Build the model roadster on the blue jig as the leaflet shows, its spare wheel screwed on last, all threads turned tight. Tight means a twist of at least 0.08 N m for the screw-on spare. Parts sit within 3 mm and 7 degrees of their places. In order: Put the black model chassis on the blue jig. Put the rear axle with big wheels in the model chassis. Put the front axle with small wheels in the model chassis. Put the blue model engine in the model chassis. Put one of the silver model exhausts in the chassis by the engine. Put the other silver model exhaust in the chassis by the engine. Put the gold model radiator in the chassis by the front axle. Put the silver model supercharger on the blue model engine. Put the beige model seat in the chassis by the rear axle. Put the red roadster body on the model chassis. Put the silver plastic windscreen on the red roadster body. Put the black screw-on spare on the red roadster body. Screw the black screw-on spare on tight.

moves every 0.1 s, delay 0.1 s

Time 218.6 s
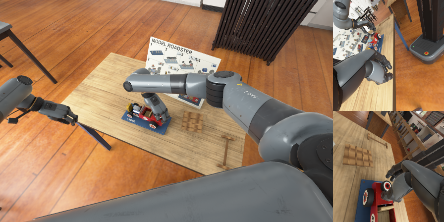C558 R492661346500600496563497423044t516516624i526577625m506577625r487540567e541580321 L379659335500600499400500495011t517459623i525432625m506432625r486457556e386576265 E487558

hold
Rt500505500i499495500m500495500
R500501500
Rt500505500i499495500m500495500
Rt500499500i499494500m500495500
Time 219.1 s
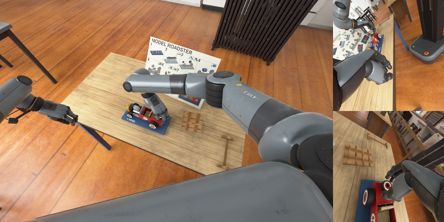C558 R492661346500600496563497422038t516519624i526573625m506573625r487540567e541580321 L379659335500600499400500495011t517459623i525432625m506432625r486457556e386576265 E487558

Ri499494500m500495500
Ri499494500m500495500
Ri499494500m500495500
Ri499494500m500495500
Ri500499500m500494500
R500500500500504500500t501507499i500497499m500498499r500500499
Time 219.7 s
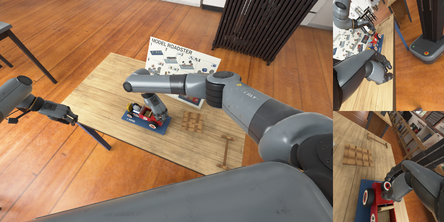C558 R492662346500600496563497422032t516517624i525565625m506566625r487540567e541580321 L379659335500600499400500495011t517459623i525432625m506432625r486457556e386576265 E487558

R500500500500524500500t501513498i500495498m500497498r500500497
R501501500500545499500t501515498i500494498m500496497e520504501
R502500500500554498500t501511498m500496498r500500497
R502500499500556498500t502512498m500495498r500500497
R502500499500556498500t503513498i499493498m500494498r500500497e549508494
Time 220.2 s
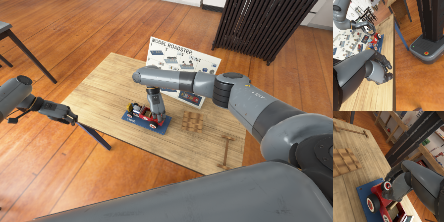C558 R492661345500600497512497401029t515520623i525564625m506565625r487540564e549582321 L379659335500600499400500495011t517459623i525432625m506432625r486457556e386576264 E487558

R502500500500556498500r500500497
R502500500500556499500r500500497
R503500500501556499500e555503480
R503500500501555499500r500501497
R503501499501554499500e542511471
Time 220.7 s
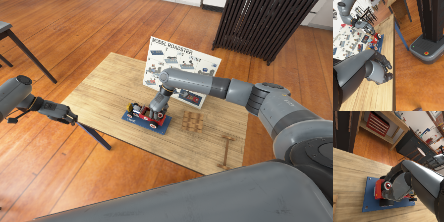C558 R492661345501600497419499442028t515521623i525565625m506566625r487540559e576585314 L379659335500600498400500495011t517459623i525432625m506432625r486457556e386576264 E487558

R503501498500551499500i499491498m500491497e531527460
R503500498501550499500r500501499e520533457
R502501498501550499500
R502501498501550499500
R501501498501552499500t503510498i499490497r500501499e480544450
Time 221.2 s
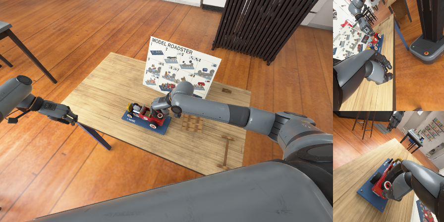C558 R491661345500600497403501526028t516522623i525566625m506567625r487541557e590598295 L379659335500600498400500495011t517459623i525432625m506432625r486457556e386576264 E487558

R501501498501555498500
R501500499501556498500
R501501499501556498500
R501500499500557498500e446519481
R500500498500557499500e451508502
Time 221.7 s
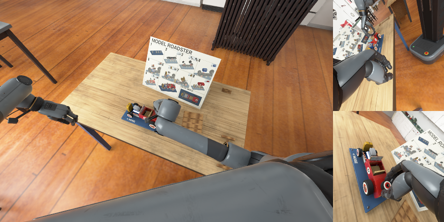C558 R490661347498600498481502598028t518521624i525565625m506566625r486542556e571618272 L379659335500600499400500495011t517459623i525432625m506432625r486457556e386576264 E487558

R499500499500556499500e455500515
R499499499500556499500
R497499498500545498500t500512498i499492498m500493498e451495506
R496499497500523498500 L499500499
hold
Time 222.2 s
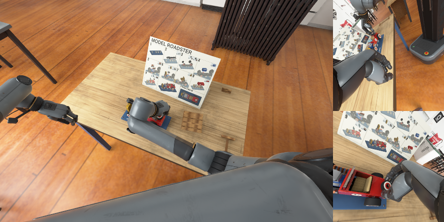C558 R491661347498600499573502569028t517520624i525564625m506565625r486542556e544619275 L379659335500600499400500495011t517459623i525432625m506432625r486457556e386576264 E487558

hold
Rt502509498i499493498m500494497
Rt501504499i500497499m500498499
R497499499499498500500t500499500i500501500m500501500
R498499499499497500500i500501500m500501500 L500500500
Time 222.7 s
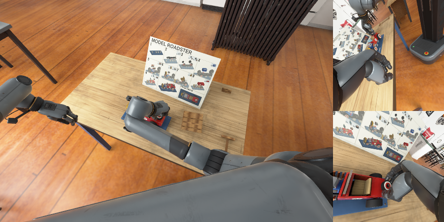C558 R490661347499600500577501564029t516521623i525565625m506567625r486542556e542619275 L379659334500600499400500495011t517459623i525432625m506432625r486457556e385576264 E487558

R498499499500494501500t500498500i500501500m500501500
R498500499500488500500t500497500i500502500m500501500
R499500499500471500500t500495500i501505500m500505500r500500501 L500500500
R500500499500454500500t500497500i501509499m500507499r500499505e554499506
R501500499500447500500t501501500i501506499r500497506
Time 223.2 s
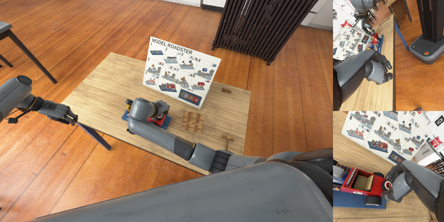C558 R490661347499600499559501581036t516517623i526569625m506571625r486542556e550620275 L379659335500600499400500495011t517459623i525432625m506432625r486457556e386576264 E487558

R501499499500445501500m500502499r500498507e561486512
R501500499500445501500r500499506
R501500499499445501500i500499500m500499500
R501499499499445501500t500501500e545464529
R501499499499445501500r500500501
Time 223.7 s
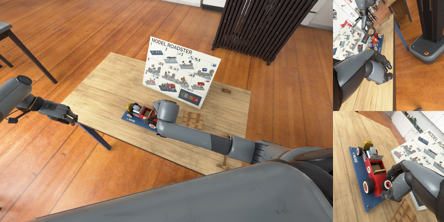C558 R490661346500600498461502592041t517518623i526575624m506575624r487540565e580611283 L379659335500600499400500495011t517459623i525432625m506432625r486457556e386576265 E487558

R501499500499449502500r500500501
R501499501499453502500
R502499501499455501500
R502499502499457501500
R502498502499457501500
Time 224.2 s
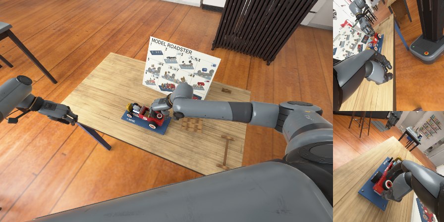C558 R491662345501600498402501522039t517519623i526574624m506575624r487540567e591587304 L379659335500600499400500495011t517459623i525432625m506432625r486457556e386576264 E487558

R501498501499455501500
R500498500498453501500
R499498499498450502500
R499499499499446502500m500499500
R499499500499445501500
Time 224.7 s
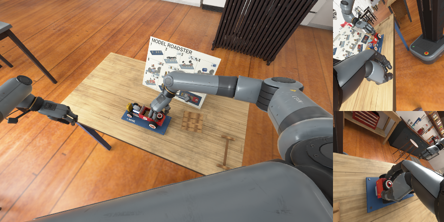C558 R492662345500600497420498440040t517519623i526574624m506575624r487540567e576581316 L379659335500600499400500495011t517459623i525432625m506432625r486457556e386576264 E487558

R499499500499445501500
R499499500499444501500e445490510
R500499500500444500500
R500498501501444501500
R499498501500445501500e467491500
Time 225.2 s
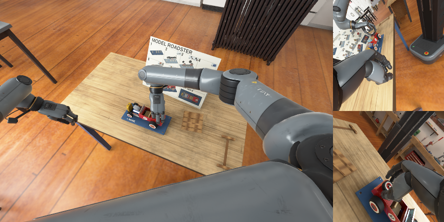C558 R493662345499600496512496401039t517519623i526574624m506574624r487540567e549579322 L379659335500600499400500495011t517459623i525432625m506432625r486457556e386576264 E487558

R499498501500461500500
R499498500501484499500
hold
hold
hold
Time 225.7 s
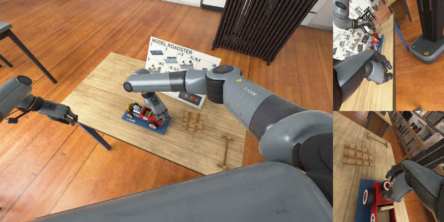C558 R492662346500600497563497422040t517518624i526574624m506574624r487540567e540576322 L379659335500600499400500495011t517459623i525432625m506432625r486457556e386576264 E487558

Rt500501500i500496500m500496500
Rt500501500
Rt500501500m500496500
Rt500501500i500496500m500496500
Rt500501500m500496500
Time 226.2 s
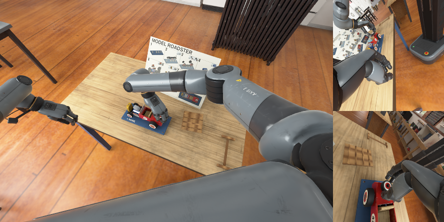C558 R492661346500600497563497422037t517518624i526571624m506571624r487540567e540576322 L379659335500600499400500495011t517459623i525432625m506432625r486457556e386576264 E487558

Rt500501500i500496500m500496500
Rt500501500i500496500m500496500
Ri500496500m500496500
Ri500499500m500498500
Rt500506499r500500499
Rt501512498i500498499m500497498r500500497
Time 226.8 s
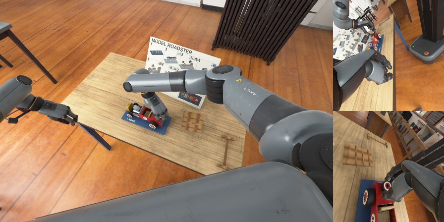C558 R492661346500600497563497422032t517518624i525566625m506565625r487540567e540576322 L379659335500600499400500495011t517459623i525432625m506432625r486457556e386576265 E487558

Rt501516498i500495499m500495498
R501500500500516500500t501514498r500500497
R501500499500540499500t501514498i499493499m500493498r500500497
R502500499500553498500r500500497
R502501499500556498500r500500497e539505500
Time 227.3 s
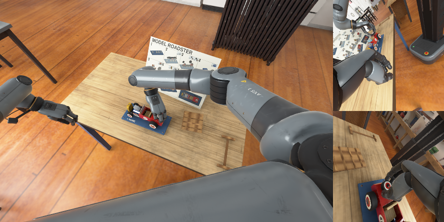C558 R492661346500600497538497408029t517520624i525566625m506566624r487540563e544578322 L379659335500600499400500495011t517459623i525432625m506432625r486457556e386576265 E487558

R502501499500556499500r500500497
R502501500500556499500
R502501500500557499500r500501498e556501489
R502501500500556499500
R502500500500553499500
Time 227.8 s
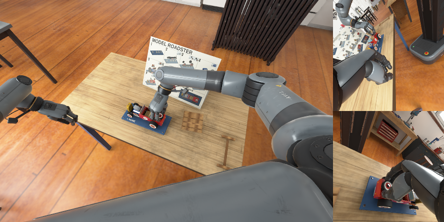C558 R492661345501600497430498429029t515521624i525566625m506566625r487541559e569580320 L379659335500600499400500495011t517459623i525432625m506432625r486457556e386576265 E487558

R502501500501549499500t503513498m500492497r500501498
R503501500501545499500
R502501499500542499500e527507480
R502501499500541500500
R502500498501542500500e515533466
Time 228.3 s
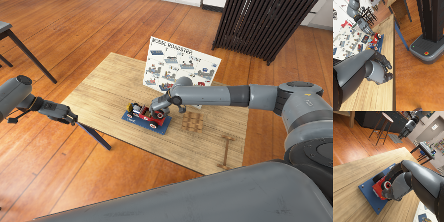C558 R491661346501600496400501508029t516522624i525567625m506567625r487542556e589580311 L379659335500600498400500495011t517459623i525432625m506432625r486457556e386576264 E487558

R501500498501544499500
R501501498501547499500
R501501499501551499500
R501500499501555498500
R500500499501557498500
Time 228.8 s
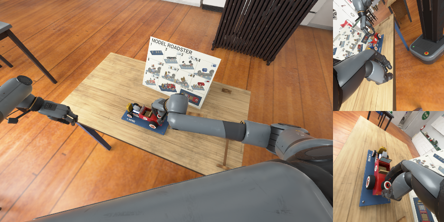C558 R490661346499600497444502583029t517522624i525567625m506567625r487542556e588602291 L379659335500600498400500495011t517459623i525432625m506432625r486457556e386576264 E487558

R500500500501557499500e451532478
R500500500500556499500
R499500500500556499500e440516491
R499500499500557499500e440506499
R498499499500552499500
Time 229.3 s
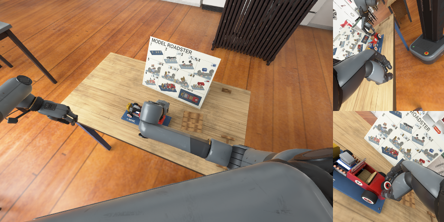C558 R490661347497600499546502589029t517521624i525566625m506566624r487542556e561618279 L379659335500600499400500495011t517459623i525432625m506432625r486457556e386576264 E487558

R498499499500532498500
R498499498499511499500
R497499498 L500499499
R497500498500500500500 L500499499
hold
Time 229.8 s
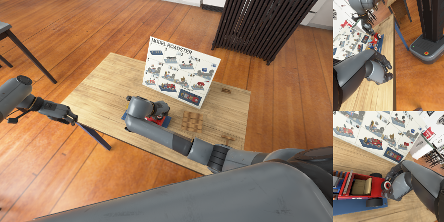C558 R490661347498600499577502564029t517521624i525566625m506566624r487542556e546618279 L379659334500600499400500495011t517459623i525432625m506432625r486457556e385576264 E487558

R498499499 L500501500
Rt501509498i500494498m500494498r500501500
Rt500503499i500498499m500498499
Rt500499500i500501500m500501500r500499500
R497499499500498500500t500499500i500501500m500501500r500499500
R498499499500497500500t500498500i500502500m500502500
